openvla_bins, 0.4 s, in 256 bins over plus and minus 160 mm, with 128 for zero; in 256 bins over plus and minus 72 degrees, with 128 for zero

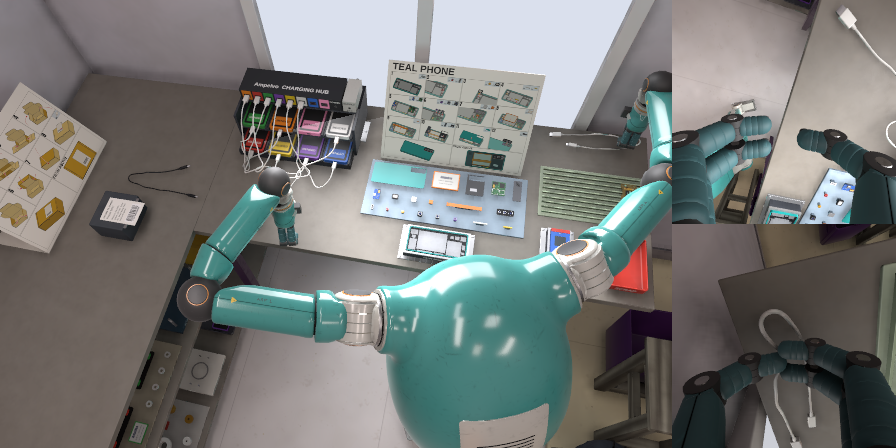R 846 -244 1534, 10 47 88, -37 84 -40, 0, tips 0 -7 130, 12 3 130, -12 4 131. L -116 18 1376, 9 47 88, 0 -88 47, 21, tips 0 20 129, 12 -19 130, -12 -19 130. Base. Camera 1348, -9 -47 -88

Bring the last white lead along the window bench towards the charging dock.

126 125 121 126 132 126 0 128 128 128 128 128 128 128 128 128 128 128 128 128 128 128 43 128 128 128 128 128 128 128 128 128 128 128 128
